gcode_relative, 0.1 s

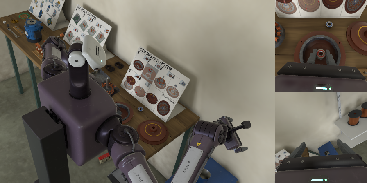R 464 -461 426, 81 -9 -57, -34 -88 -33, 110. L 425 193 47, 57 -6 -82, -11 -99 0, 31. Base. Camera -364 -667 1266, 55 50 -67, 73 -68 9

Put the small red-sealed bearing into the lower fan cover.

T2 G91 G1 X0.4 Y0.2 Z-5.9 A0.0 B0.0 C0.0 S19.4
